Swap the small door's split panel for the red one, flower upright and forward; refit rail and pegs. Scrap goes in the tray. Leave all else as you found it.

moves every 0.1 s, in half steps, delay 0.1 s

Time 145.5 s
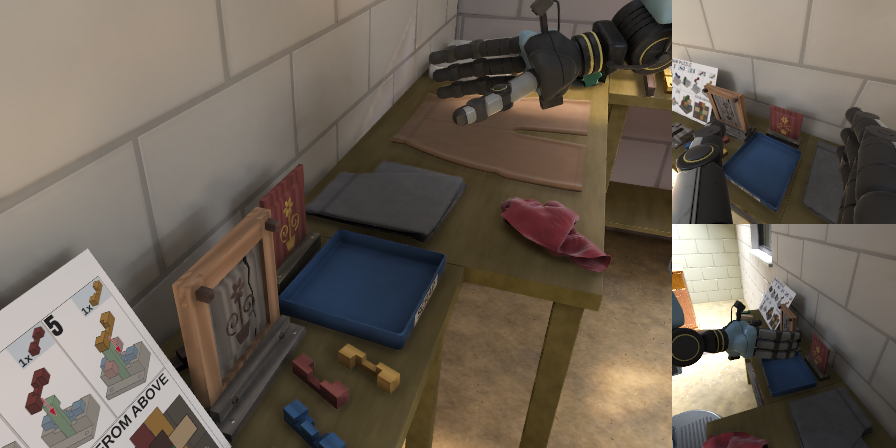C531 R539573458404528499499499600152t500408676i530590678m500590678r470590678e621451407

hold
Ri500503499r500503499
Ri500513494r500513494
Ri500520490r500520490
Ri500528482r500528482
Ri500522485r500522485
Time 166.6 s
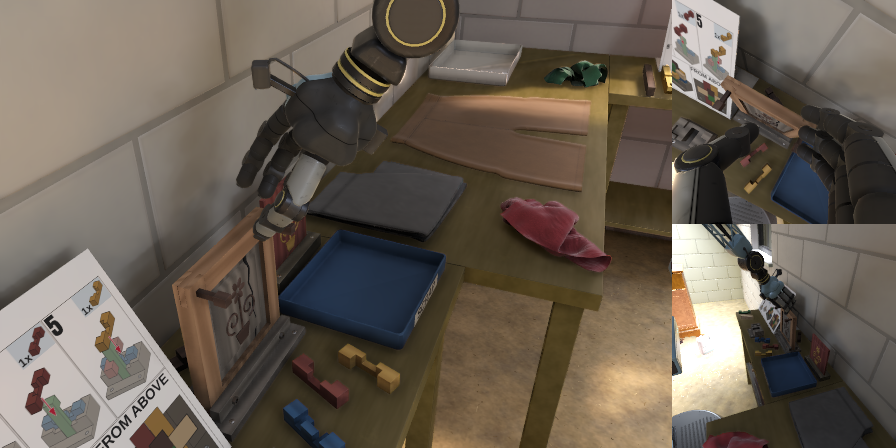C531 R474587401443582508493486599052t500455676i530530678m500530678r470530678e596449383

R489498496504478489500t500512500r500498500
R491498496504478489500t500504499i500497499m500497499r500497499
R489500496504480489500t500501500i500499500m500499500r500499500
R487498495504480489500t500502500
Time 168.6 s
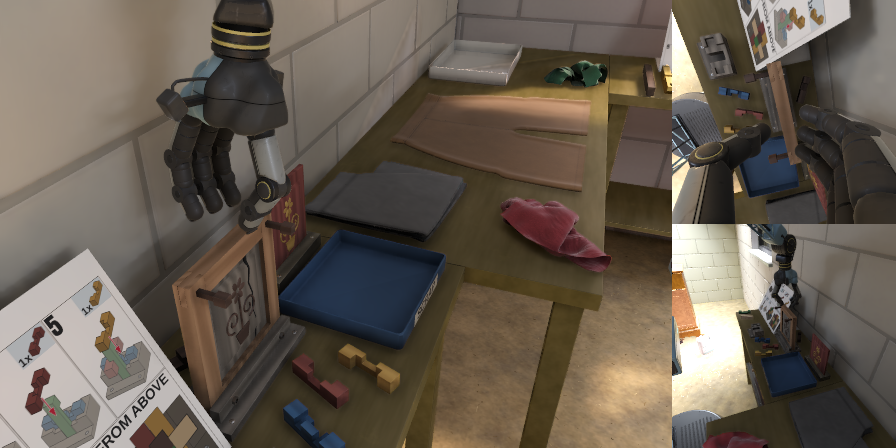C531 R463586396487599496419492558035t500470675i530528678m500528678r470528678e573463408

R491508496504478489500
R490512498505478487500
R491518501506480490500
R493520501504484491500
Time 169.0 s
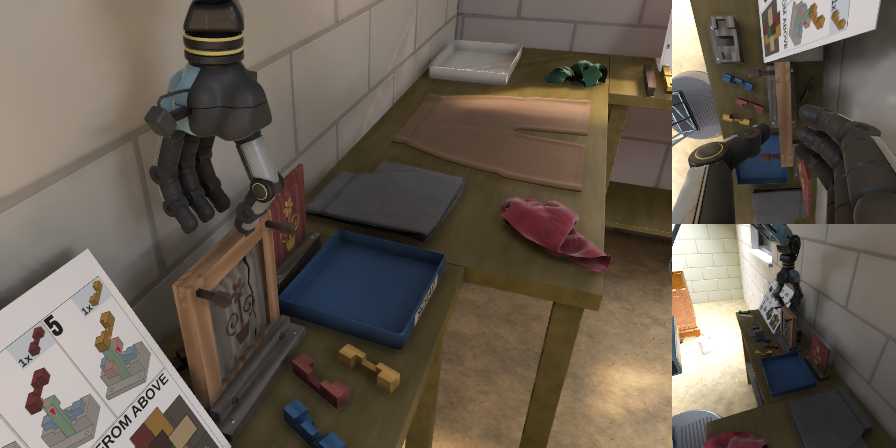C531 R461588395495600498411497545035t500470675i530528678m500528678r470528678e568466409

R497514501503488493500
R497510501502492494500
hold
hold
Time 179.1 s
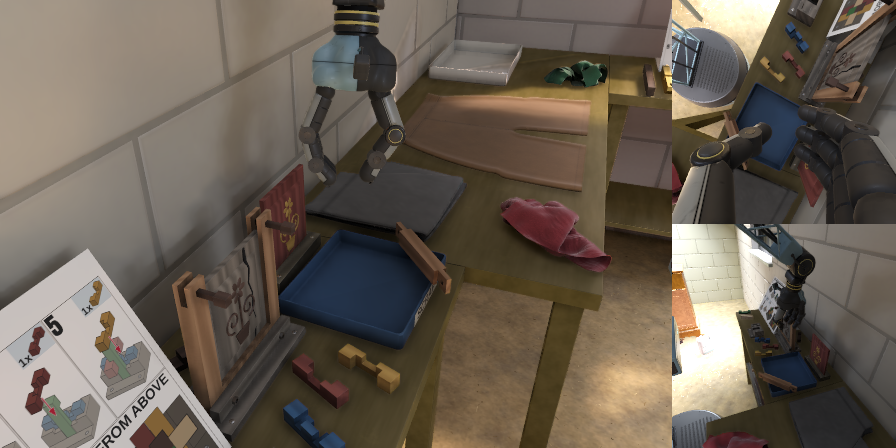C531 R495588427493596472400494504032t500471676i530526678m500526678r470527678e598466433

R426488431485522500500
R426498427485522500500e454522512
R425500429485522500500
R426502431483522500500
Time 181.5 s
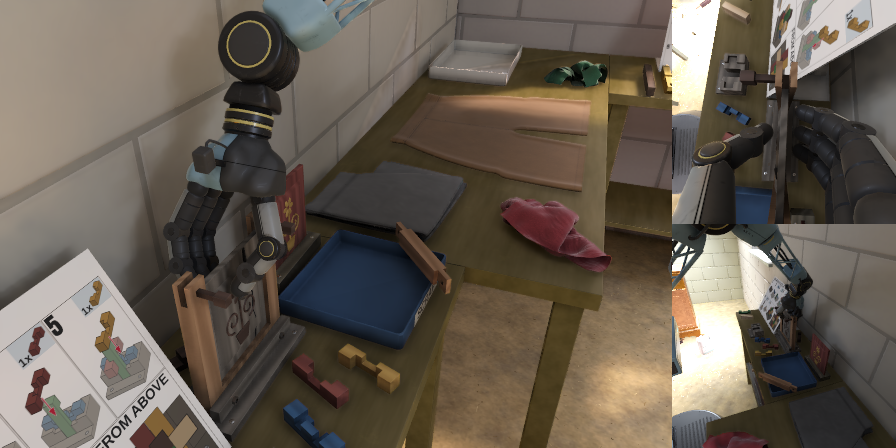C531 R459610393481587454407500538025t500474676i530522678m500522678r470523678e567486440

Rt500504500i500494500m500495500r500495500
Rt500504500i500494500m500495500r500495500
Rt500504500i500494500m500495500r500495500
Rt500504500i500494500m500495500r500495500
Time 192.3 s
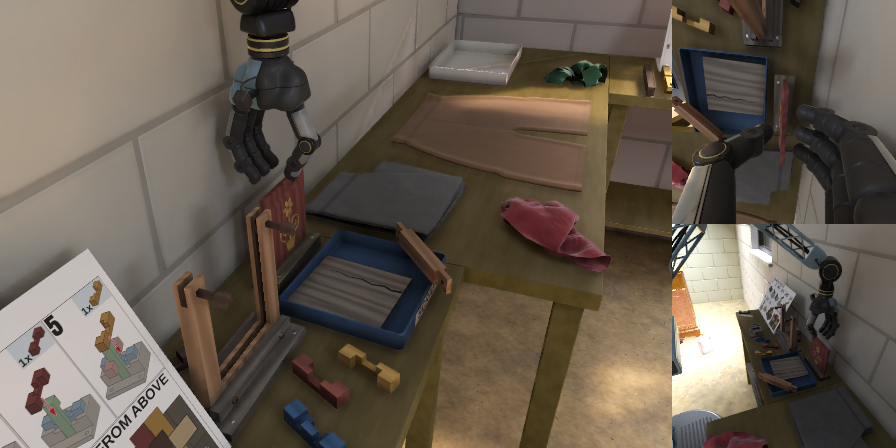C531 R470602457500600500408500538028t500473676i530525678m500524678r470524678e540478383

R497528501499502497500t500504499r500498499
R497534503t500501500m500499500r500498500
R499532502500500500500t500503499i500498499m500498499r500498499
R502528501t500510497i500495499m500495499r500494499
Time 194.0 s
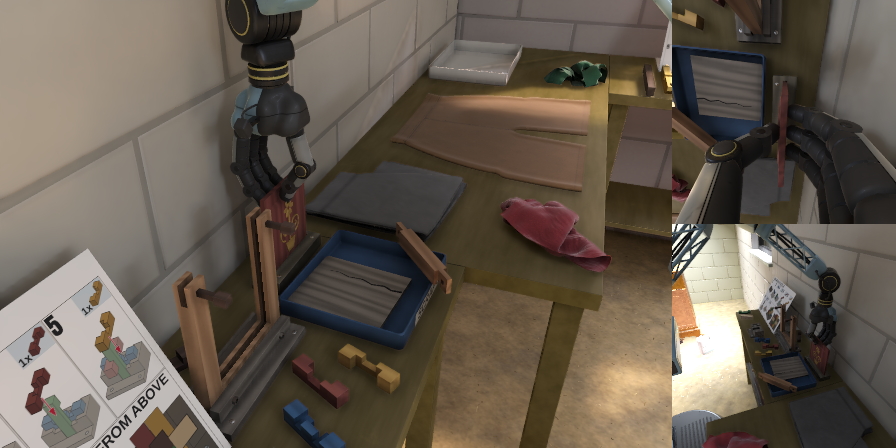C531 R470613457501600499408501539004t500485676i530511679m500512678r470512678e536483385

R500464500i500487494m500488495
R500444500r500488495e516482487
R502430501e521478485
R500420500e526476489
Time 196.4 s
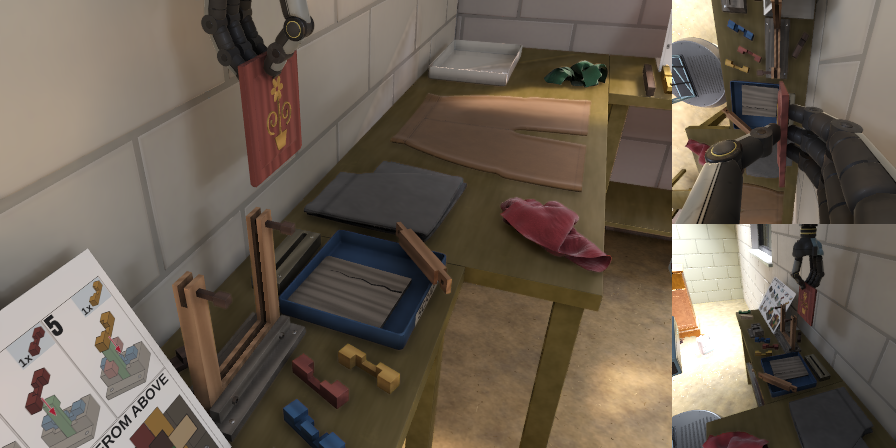C531 R471552429496600502408496540003t500486676i530511678m500511678r470512678e568459367

R469502395
R468502397e500502463
R468504403e495504464
R471508411e494506467
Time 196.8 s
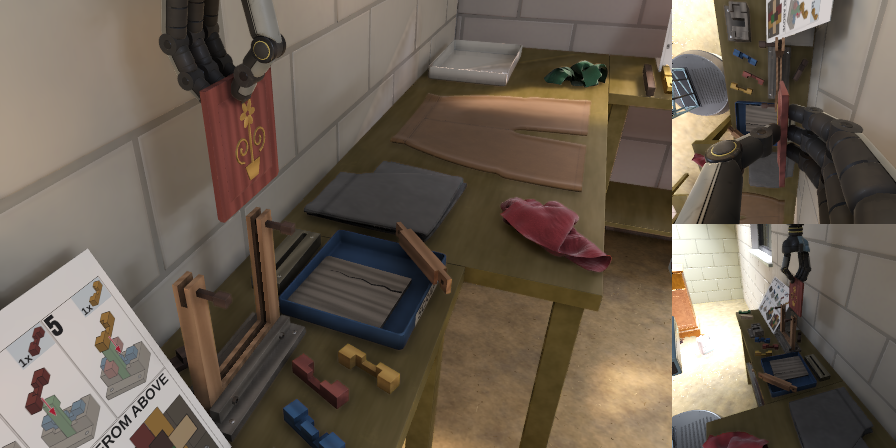C531 R463553404496600503408496540003t500486676i530511678m500511678r470512678e569458357

R481516436
R489520463
R495514485
hold
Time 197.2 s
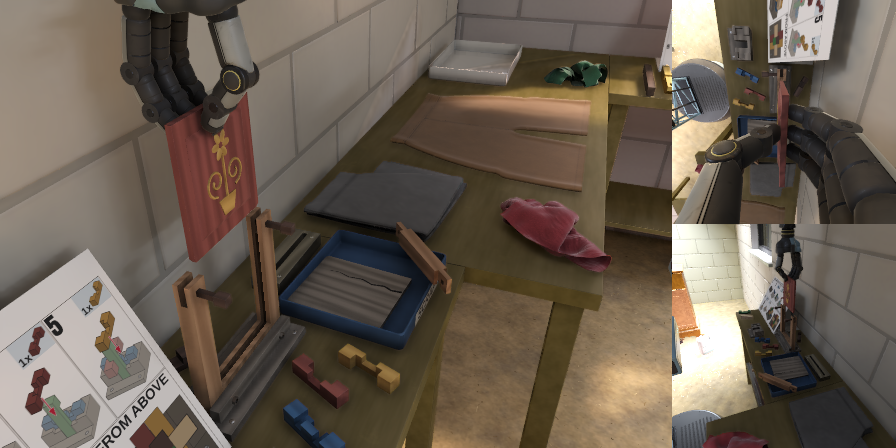C531 R459556392496600503408496540003t500486676i530511678m500511678r470512678e568460354

hold
hold
hold
R500504500
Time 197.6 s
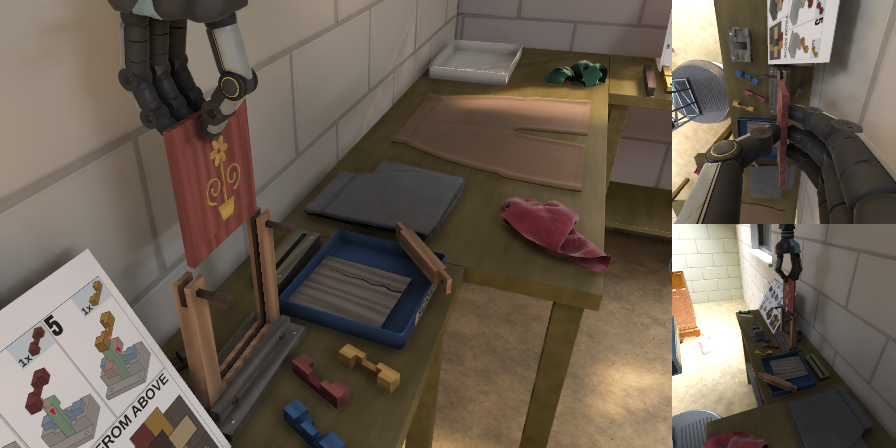C531 R459557392496600502408496540003t500486676i530511678m500511678r470512678e568460354

R500510500
R500514500
R500514500
R500512500
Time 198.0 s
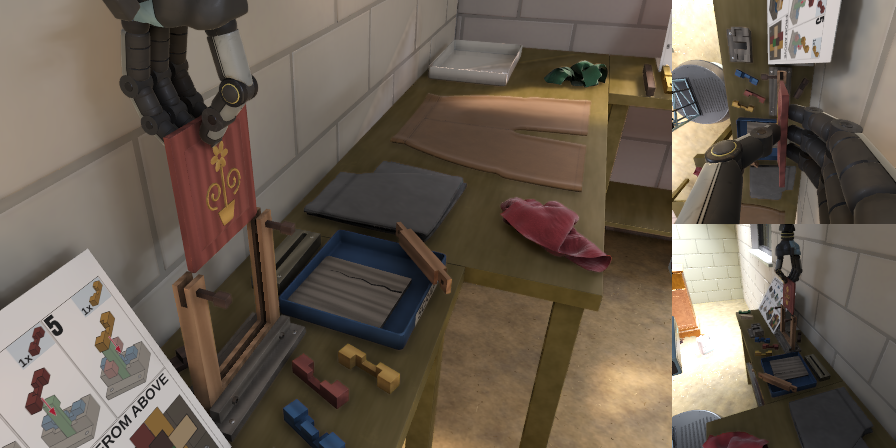C531 R459559391496600502408496540003t500486676i530511678m500511678r470512678e567460354

R500512500
R502514501
R502512501
R500506500
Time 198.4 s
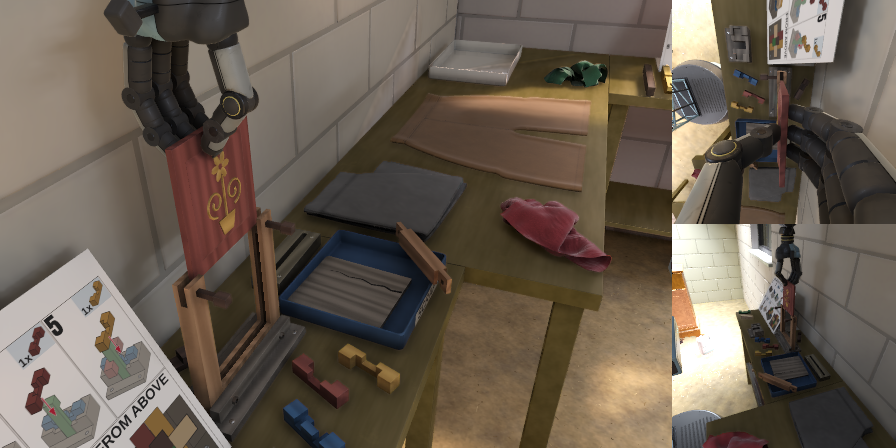C531 R459563391496600502408496540003t500486676i530511678m500511678r470512678e566460354

hold
hold
hold
R502518501
R500540500
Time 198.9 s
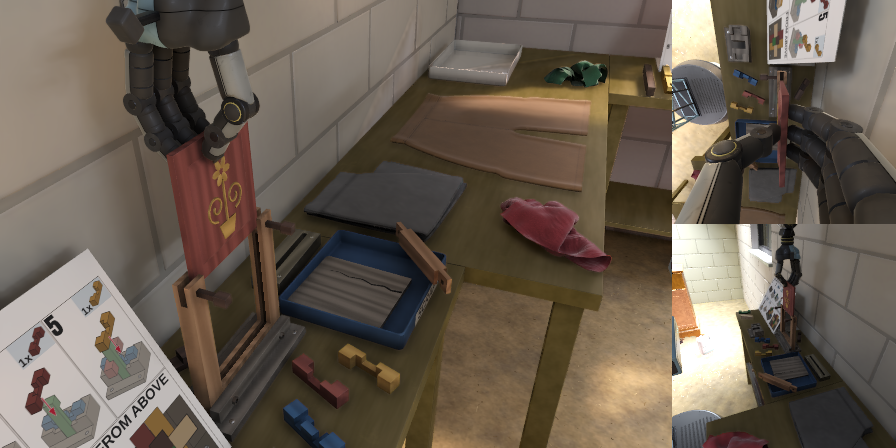C531 R459563391496600502408496540003t500486676i530511678m500511678r470512678e566461353

R500554500
R500558500
R502560501
R500562500
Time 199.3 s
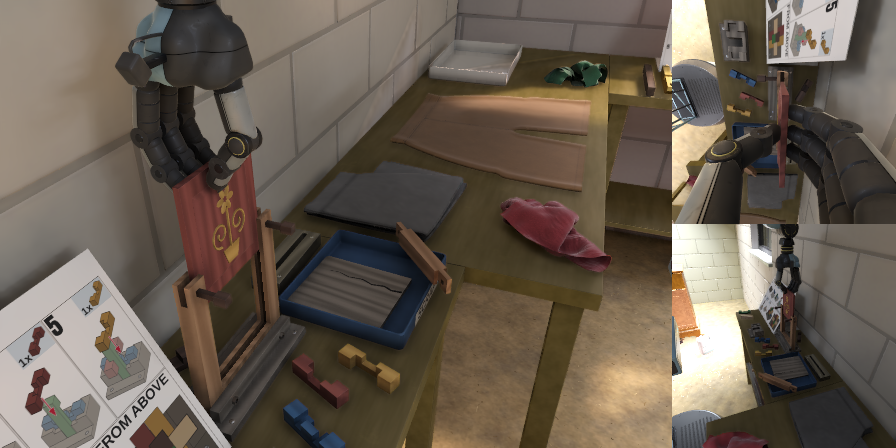C531 R459575391496600502408496540003t500486676i530511678m500511678r470512678e561463353

R500562500501502503500
R500560500e478516491
R500562500e473518491
R500562500e474518496
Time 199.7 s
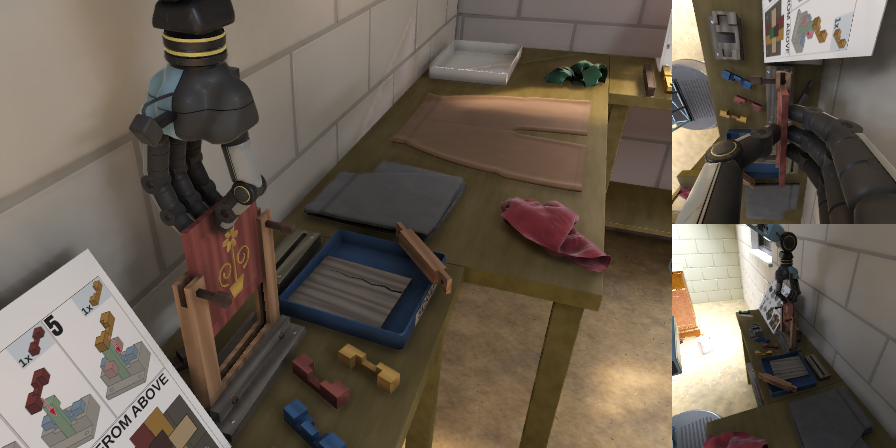C531 R459589391496600503409495540003t500486676i530511678m500511678r470512678e556467351

R500558500e473518498
R500552500t500522489m500487495r500486495e475518498
R500542500e481514499
R500530500e487510501
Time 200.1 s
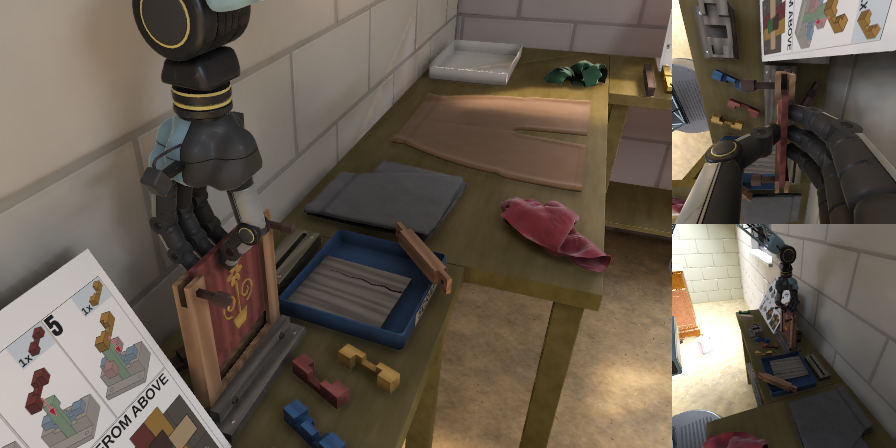C531 R459601391496600503409495540003t500486676i530511678m500511678r470512678e551470351

R500518500e489508500
R500514500
R500510500
hold
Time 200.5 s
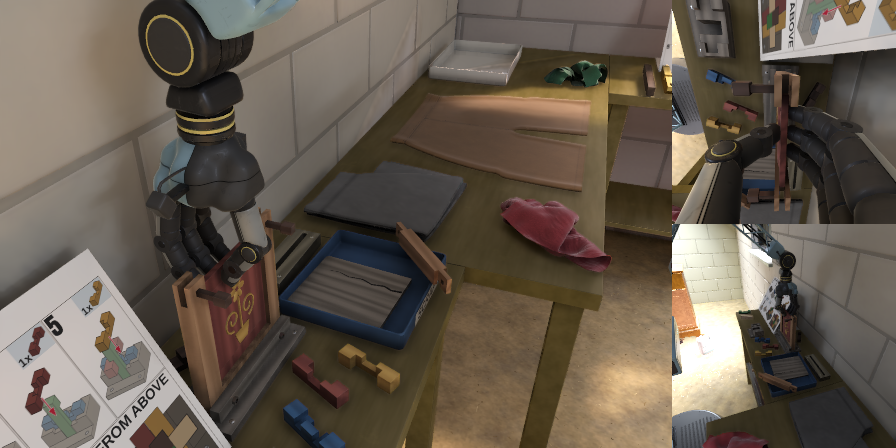C531 R459605391496600503409495540003t500486676i530511678m500511678r470512678e549472351

R500500500
hold
Rt500517492i500490496m500490496r500490495
Rt500506498i500497499m500497499r500496499
Rt500499500i500501500m500501500r500501500
hold
R500502500i500501500m500501500r500501500
Rt500500499m500501500r500501500
Rt500497500i500503500m500503500r500503500
Rt500493499i500509499m500508499r500508499
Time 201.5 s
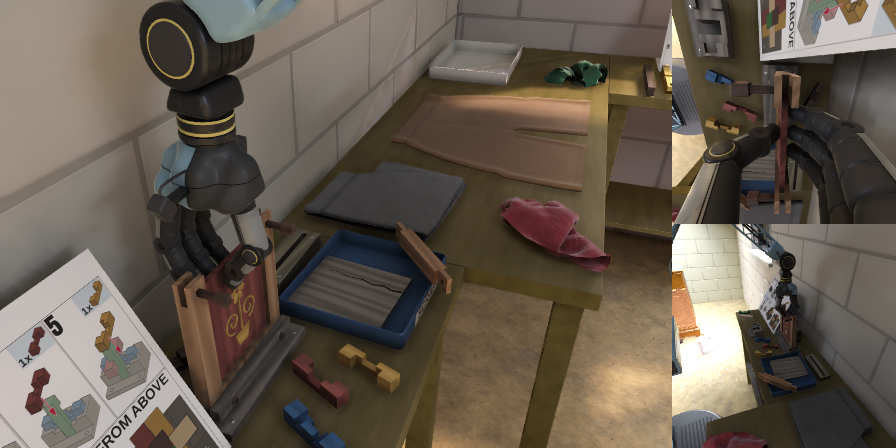C531 R459606391495600503409495540008t500483676i530513678m500514678r470514679e549472351

Rt500488500i500511500m500510500r500510500
Ri500511500m500510500r500510500
Rt500494500r500506500
Rt500498500
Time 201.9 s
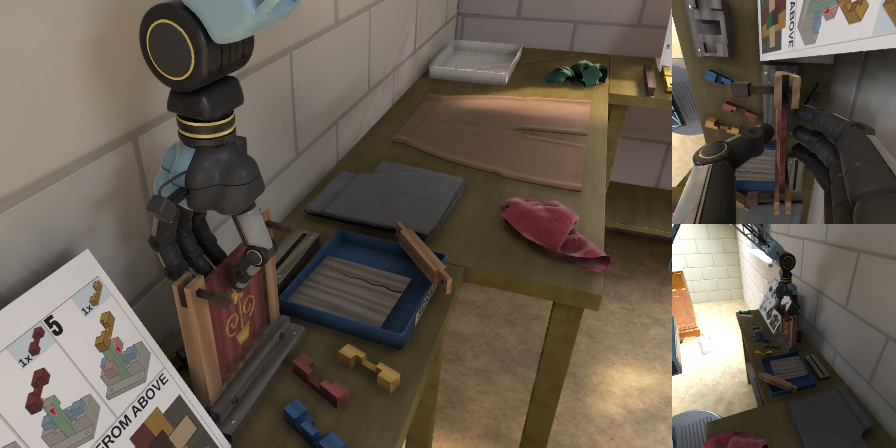C531 R459606391495600503409495540028t500473676i530524678m500524678r470525678e549472351

R500496500i500501500
R500480500
R500462500
R502446501
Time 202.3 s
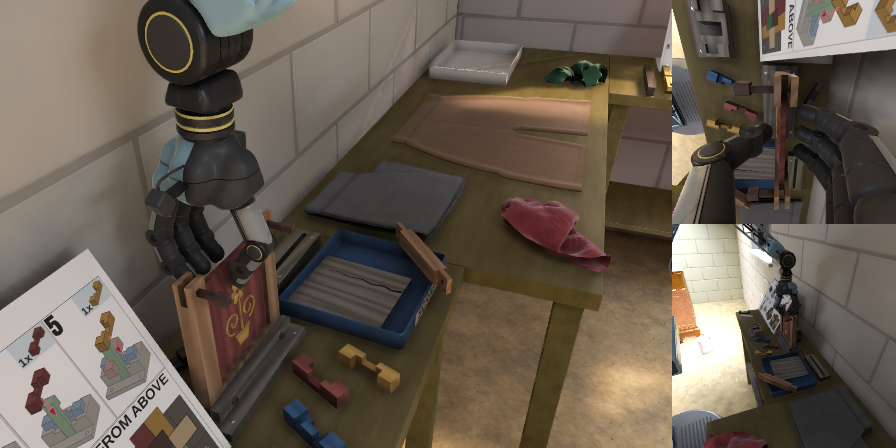C531 R459602391495600503409495540030t500472676i530526678m500525678r470525678e551470351

R503438503500498500500t500498500i500502500m500502500r500502500
R513438512498496499500m500503500r500503500
R527444524499492497500i500502500
R549466544501484498500t500498500
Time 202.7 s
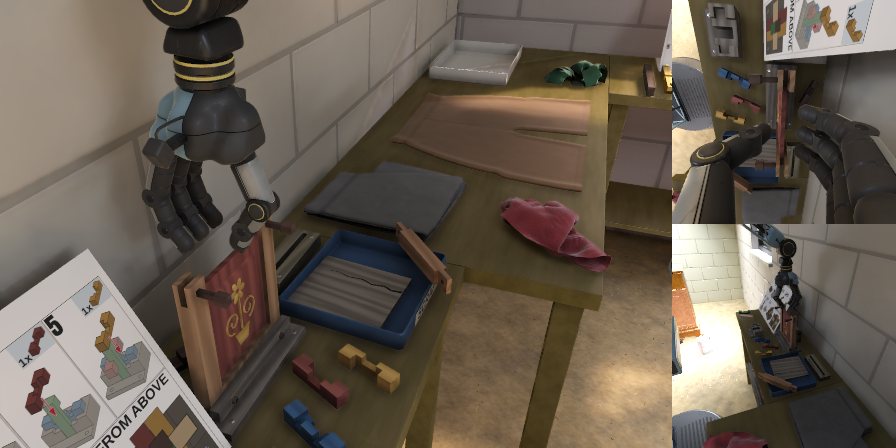C531 R461590393495600502408495538033t500471676i530527678m500527678r470527678e557466352

R568490560501478498500t500499500i500501500
R576500567499474497500
R577502570499474497500e538478535
R578502568501476498500
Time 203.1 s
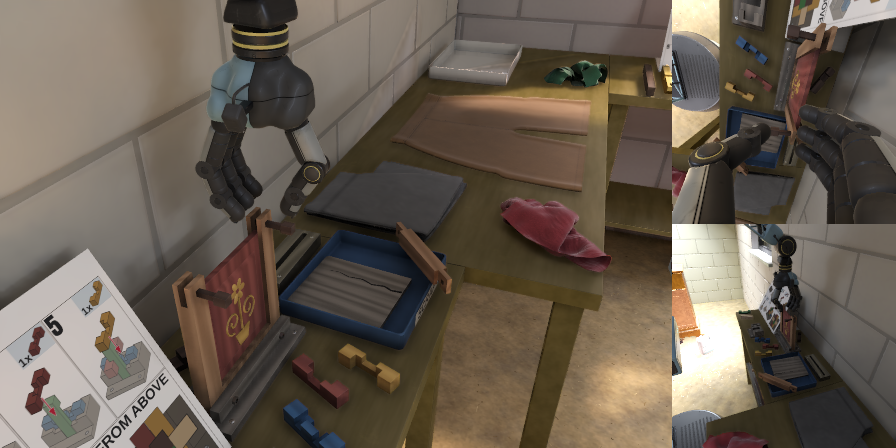C531 R475588406496600501403496522035t500470676i530528678m500528678r470528678e566460360

R578502568501476498500
R578508568500476496500
R576516567500476496500
R571528563501476498500
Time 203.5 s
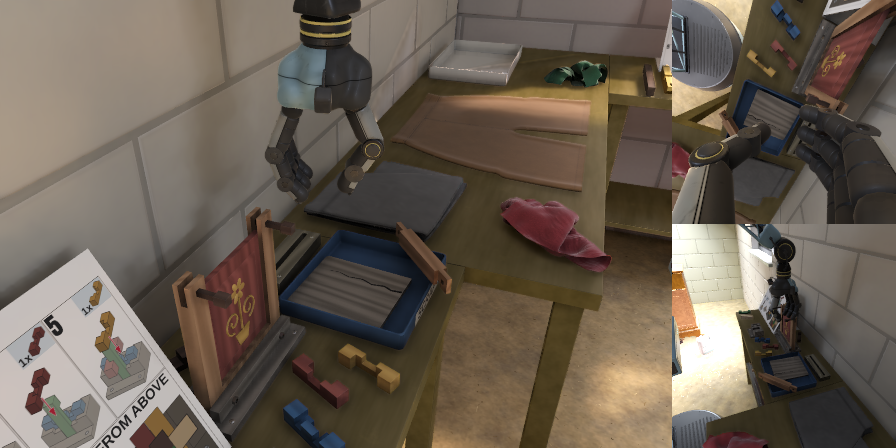C531 R493589421497600500400497503035t500470676i530528678m500528678r470528678e574456368

R570540561501478498500
R566556555501482498500
R560566550501484498500
R559570547501484498500
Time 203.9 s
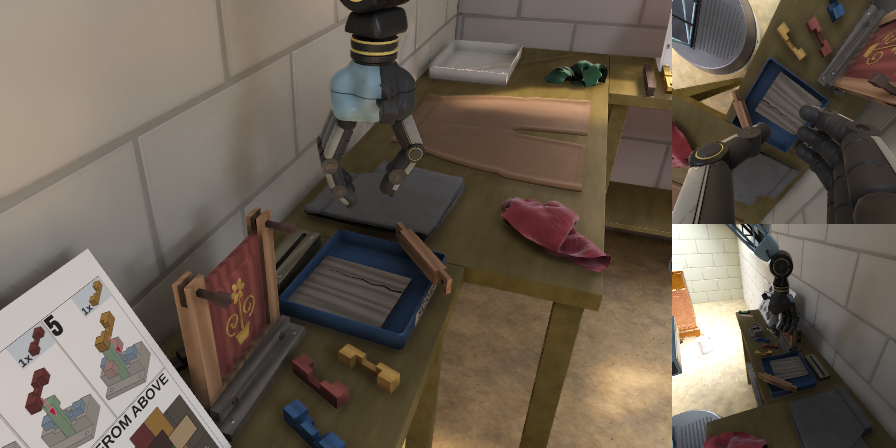C531 R508599433498600500401498488035t500470676i530528678m500528678r470528678e576455375

R557572547501484498500e466518531
R557572547501484498500
R557572545501486498500
R556568544501486498500
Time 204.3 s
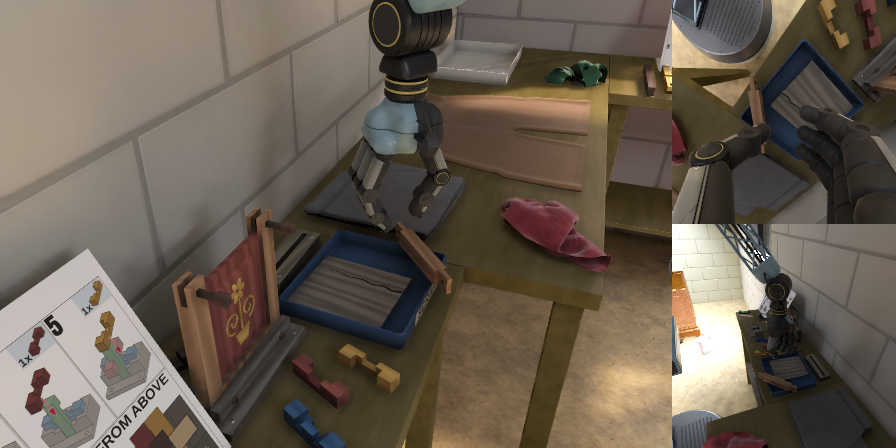C531 R520615443499600499403499475035t500470676i530528678m500528678r470528678e569459383

R548562541501486498500
R536546529500490500500
R527530519502494501500
R513514510
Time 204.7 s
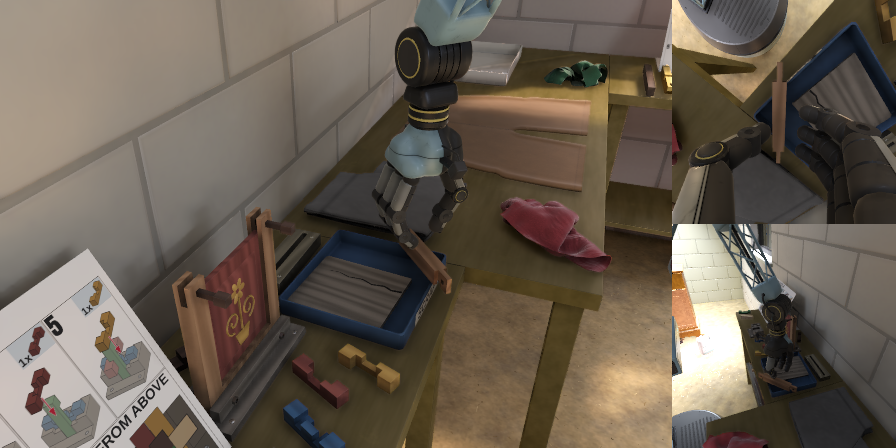C531 R530628451500600499406500467035t500470676i530528678m500528678r470528678e564464395

hold
hold
R500498500
hold
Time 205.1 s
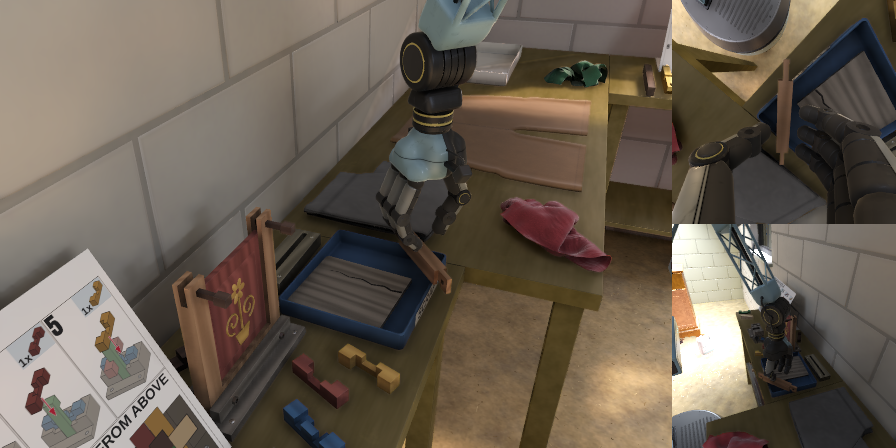C531 R530628452500600500406500466035t500470676i530528678m500528678r470528678e564464396

hold
R499512497
R499524497500498500500
R498530499
R500530500
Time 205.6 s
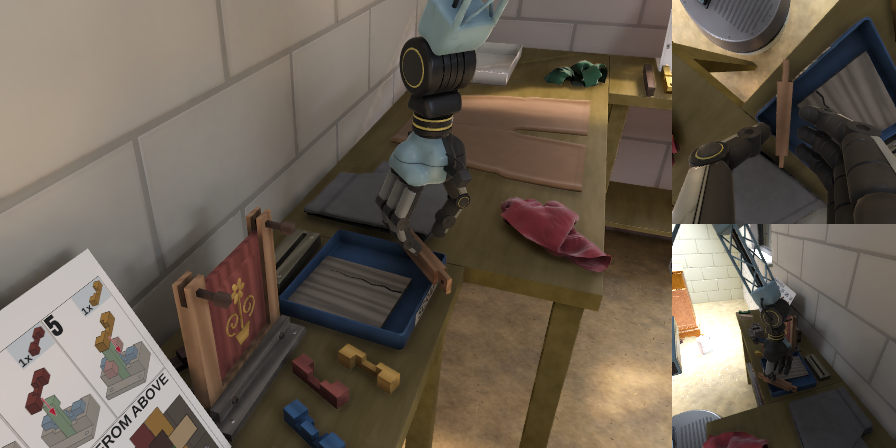C531 R530631451500600500406500466035t500470676i530528678m500528678r470528678e563465397

R500528500
R501528498t500501500i500498500m500498500r500498500
R500526500t500505500i500494500m500494500r500495500
R500522500
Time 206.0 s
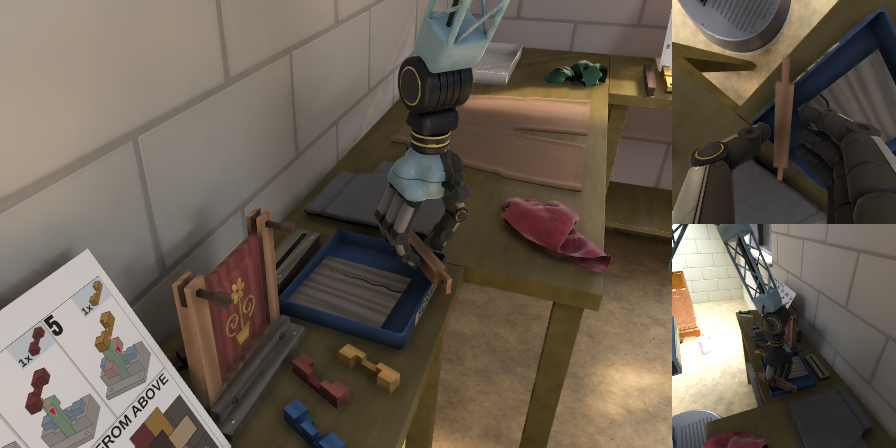C531 R530637451500600500406500466035t500470676i530528678m500528678r470528678e559468401

R500512500i500494500m500494500r500495500
Rt500505500i500494500m500494500r500495500
Rt500505500i500494500m500494500r500495500
Ri500494500m500494500r500495500
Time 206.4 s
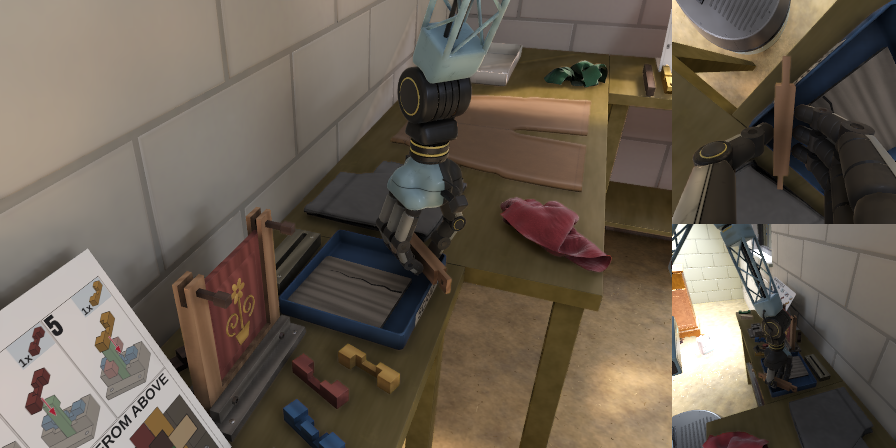C531 R530640451500600500406500466023t500475676i530521678m500521678r470522678e558470403

Rt500499500i500498500m500499500r500495500
Rt500505498i500497499m500497499r500498499
Rt500514495i500493497m500493497r500494498
Rt500523490i500489495m500489495r500491496
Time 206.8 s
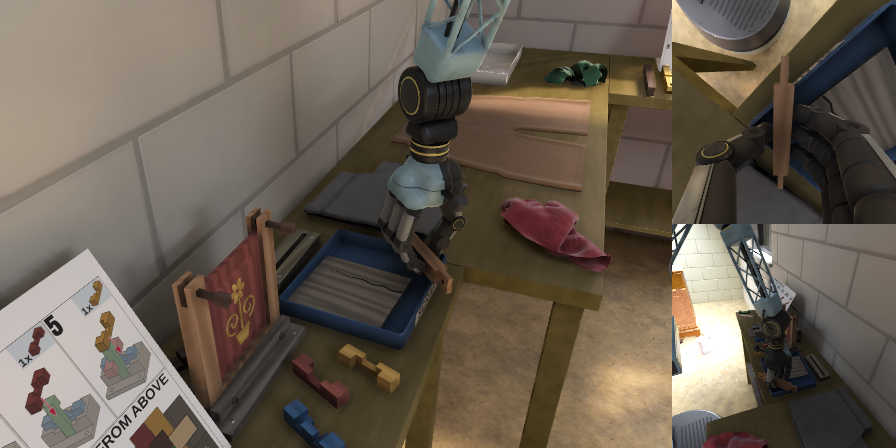C531 R530640451500600500406500466020t500476676i530518679m500518679r470519678e558470403

Rt500525490i500488495m500487495r500489496
Ri500488495r500488495
R500498500
R500482500i500487495
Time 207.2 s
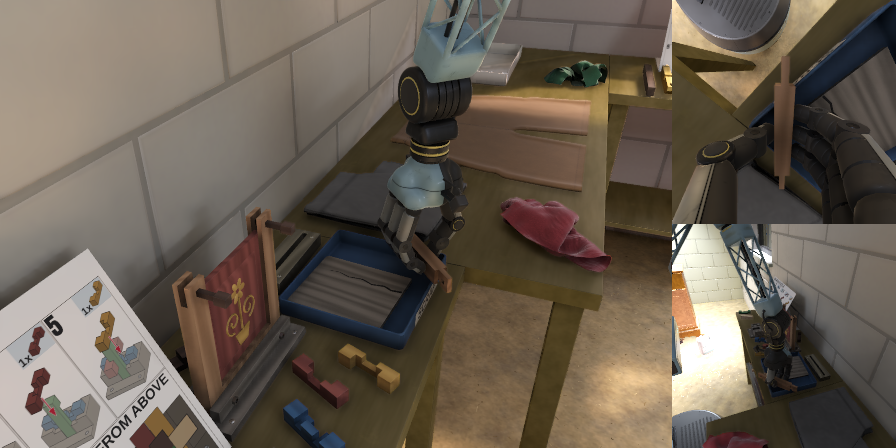C531 R530640451500600500406500466017t500478675i530517678m500518678r470519678e558470403

R500464500
R501450498e522476466
R501444498
R501450498
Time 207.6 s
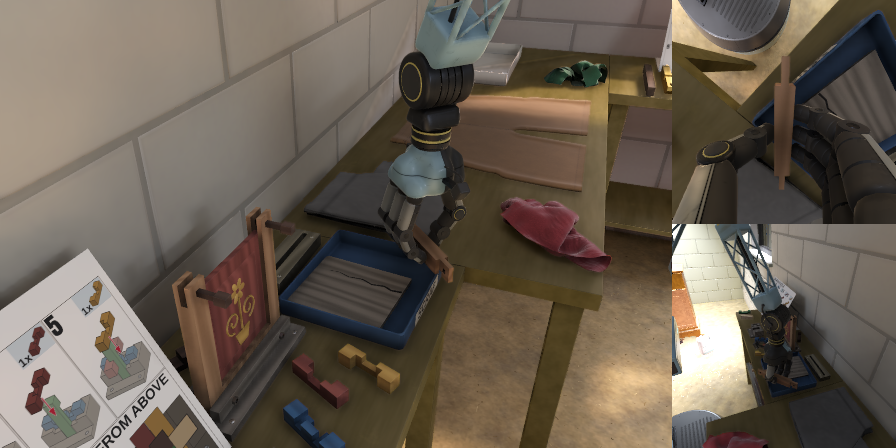C531 R530632451499600500406499466017t500478675i530517678m500518678r470519678e563465396

R502462501
R499480502
hold
hold
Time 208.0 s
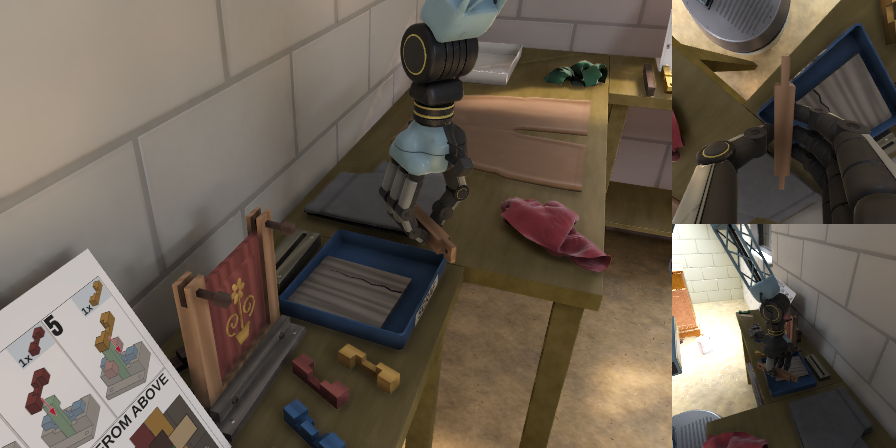C531 R530625451499600500406499466017t500478675i530517678m500518678r470519678e566462394

R490486492500504500500
R479466483500508500500
R464446471500510500500
R455432462500514500500
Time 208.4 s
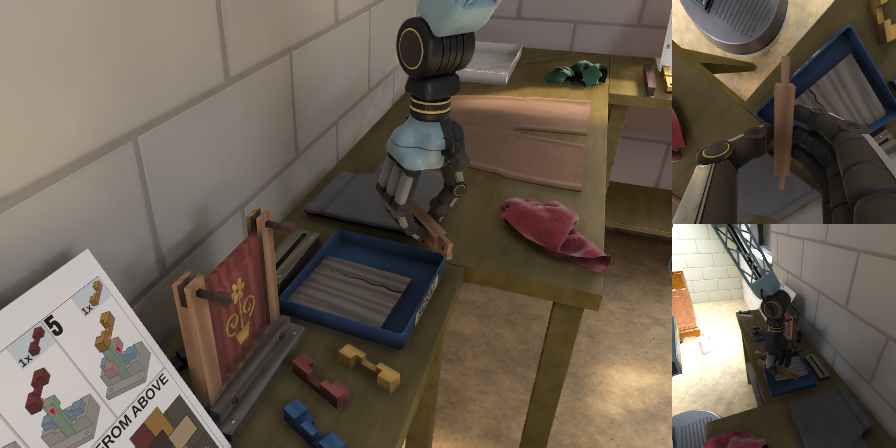C531 R528622450500600500405500468017t500478675i530517678m500518678r470519678e568461391

R450424458500516500500
R448422457500518500500
R448420457497518501500
R446422457497518501500
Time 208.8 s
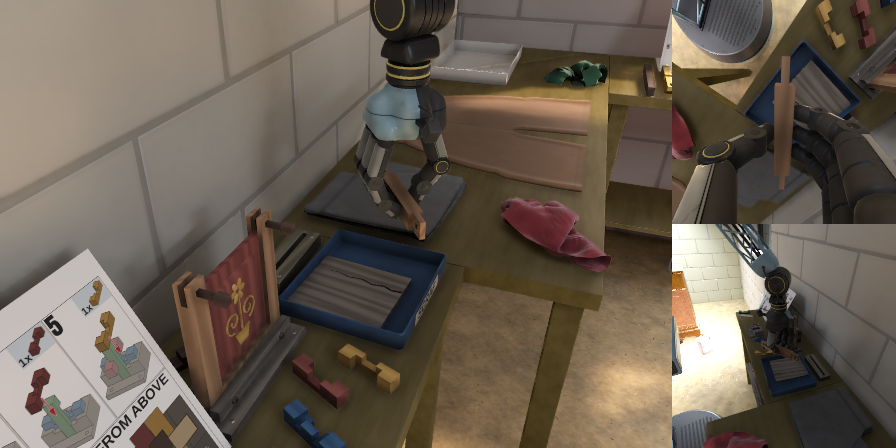C531 R517606441499600501402500480017t500478675i530517678m500518678r470519678e574456380

R444426456500518500500e521490465
R438436451500520500500e512494466
R430450444499520502500e497500471
R425466440499522502500
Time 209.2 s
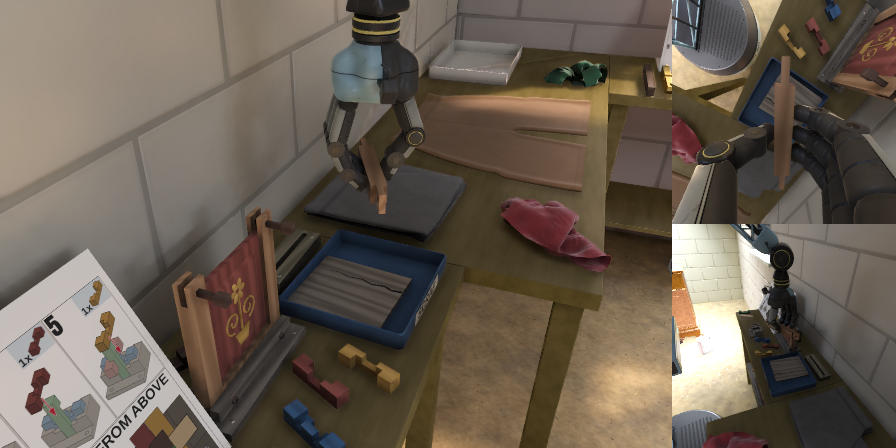C531 R505590431499600500400499494017t500478675i530517678m500518678r470519678e580453373

R420482435499524502500
R419494435499524502500
R419500435499524502500
R420502435499524502500
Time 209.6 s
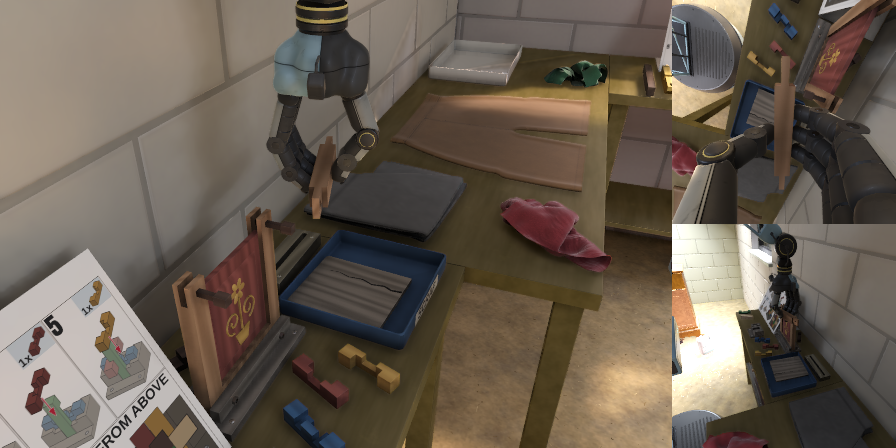C531 R488585417498600501401498512017t500478675i530517678m500518678r470519678e574456366

R419502433499524502500
R421502434499524502500
R425506440499524502500
R433514447501520503500
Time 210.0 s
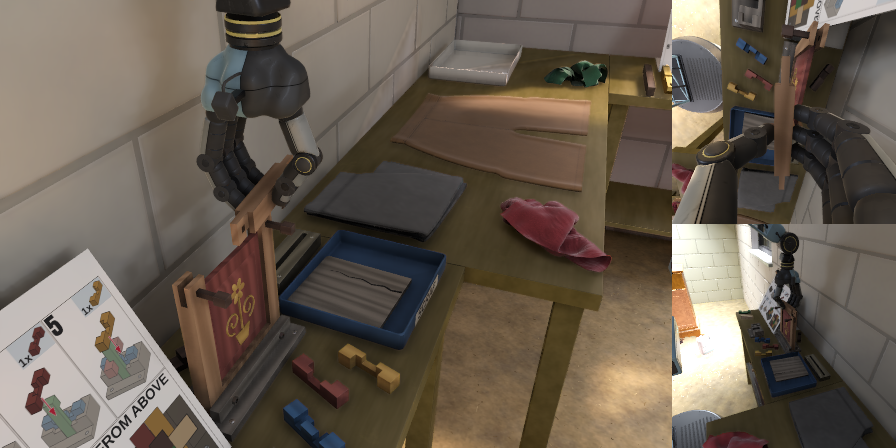C531 R468585401498600501405498532017t500478675i530517678m500518678r470519678e561463357

R458524466499512502500e467524474
R483528484499506502500
R498520499
hold
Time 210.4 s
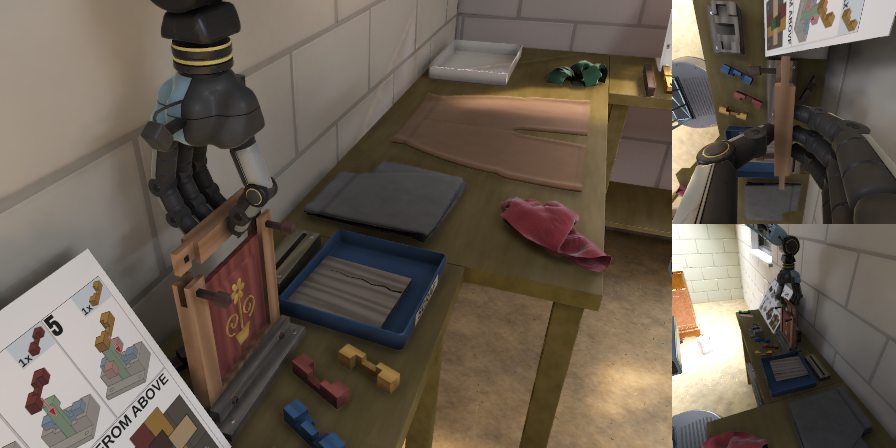C531 R460590395498600502409497540017t500478675i530517678m500518678r470519678e556467354

hold
R500498500
hold
R500504500
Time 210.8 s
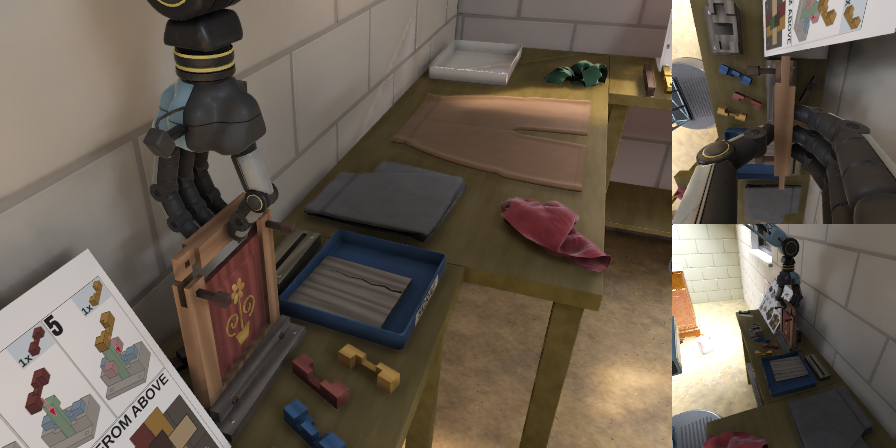C531 R460591395497600502409497540017t500478675i530517678m500518678r470519678e556467354

R500512500499500502500
R499516502
R499516502
R500516500
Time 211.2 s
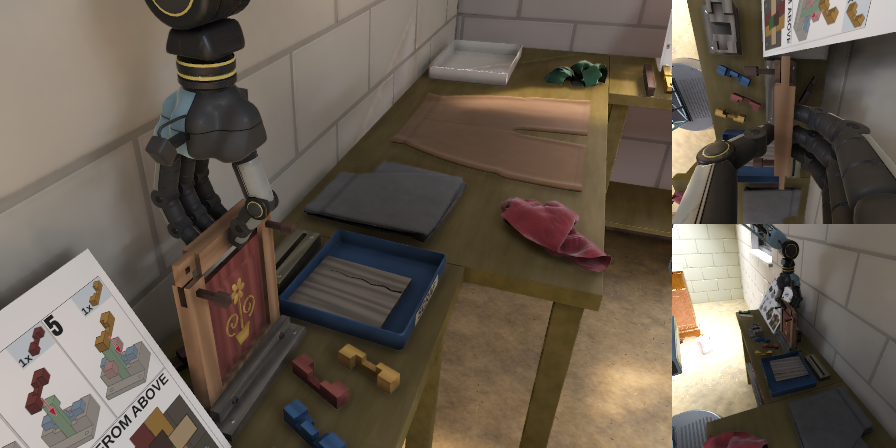C531 R460593395496600501409496540017t500478675i530517678m500518678r470519678e555467354

R500518500
R500526500
R500534500
R500540500
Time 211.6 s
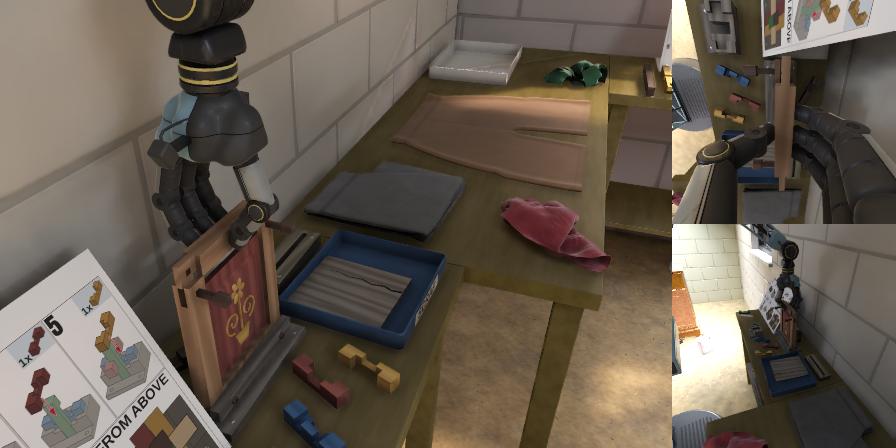C531 R460594395496600501409496540016t500479675i530517678m500518678r470519677e554467354

R498546499
R498552499
R498546499
R498542499
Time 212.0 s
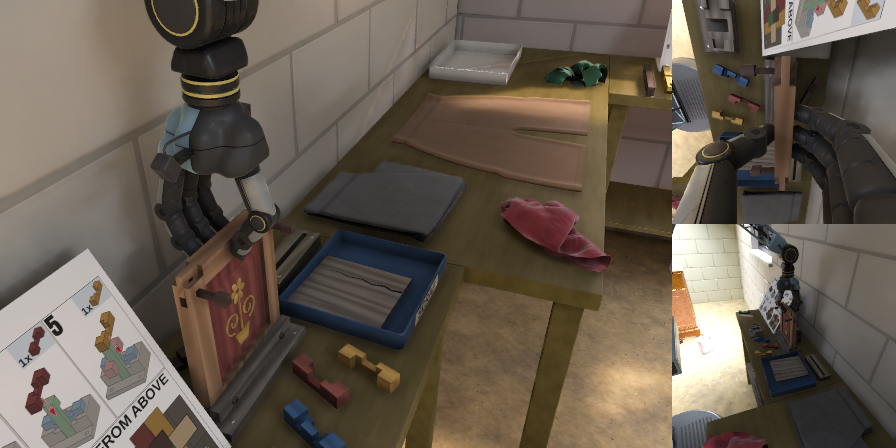C531 R460598395496600501409496540016t500479675i530517677m500518678r470519677e553468354

R498542499
R498536499
R498530499
hold
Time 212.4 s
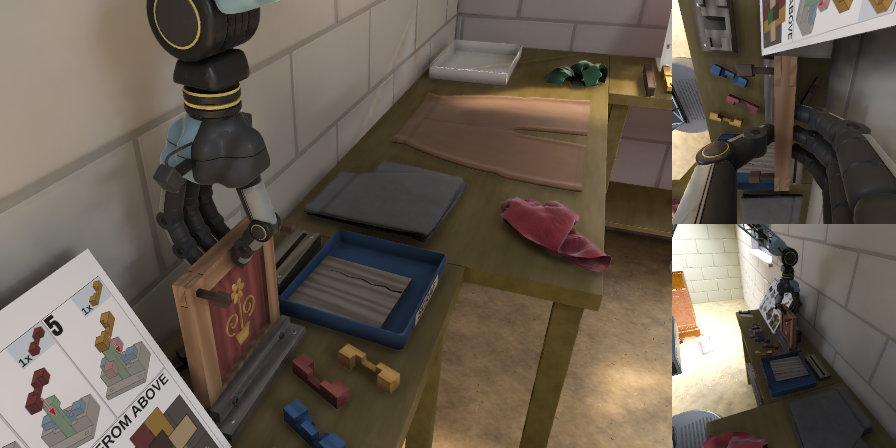C531 R460601395496600501409496540016t500479675i530517677m500518678r470519677e552469354

hold
R498512499
R498502499t500517494i500490497m500490497r500491498
R498500499t500506498i500497499m500496499r500497499
Rt500500499i500500499m500500499r500500499
